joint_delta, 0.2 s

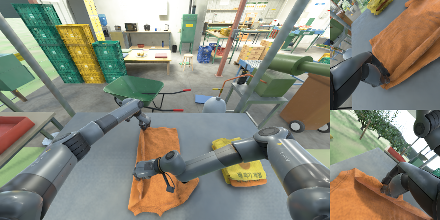R joints 61 42 -107 114 -9 -9 64, 314 121 59, 1 31 -95, 0 95 31, 0, tips 15 38 124, 24 52 125, 6 53 126, -13 47 121. L joints 53 33 -52 62 82 -70 -60, 640 152 38, 0 22 -98, -5 97 22, 0, tips 15 -37 125, 24 -50 125, 6 -51 126, -13 -48 121. Torso joints 709. Base. Head 0 42. Camera 134 0 671, 74 0 -67, 0 -100 0

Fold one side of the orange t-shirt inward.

R430516536476466540475501t508540478i498475487m500484491r500501500 L508487489486490498502500t508456475i498525487m500516492r500500500
